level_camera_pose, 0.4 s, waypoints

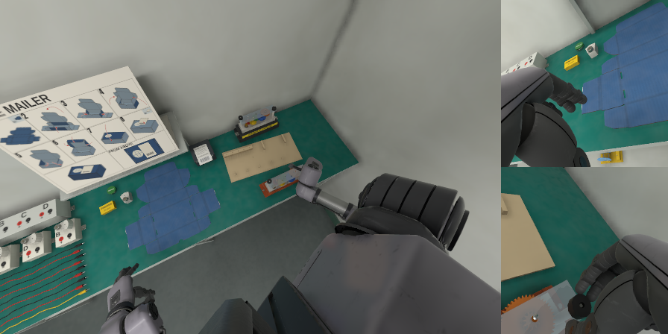R 285 820 303, 0 100 0, 59 0 81, 30, tips 15 25 124, 22 69 125, 5 70 125, -11 40 66, -27 38 60. L -397 723 -166, 0 100 0, 74 0 -67, 96, tips 15 12 123, 26 -105 124, 5 -106 125, -16 -106 122, -40 -102 103. Base. Camera 1729, 0 93 36, 100 0 0
R571705326500600500559500581030t500500500i500500500m500500500r500500500l500500500 L401681209500600500574500433096t500500500i500500500m500500500r500500500l500500500 B500500500

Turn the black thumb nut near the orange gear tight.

R570696325500600500556500583042t500492500i501508500m500508500
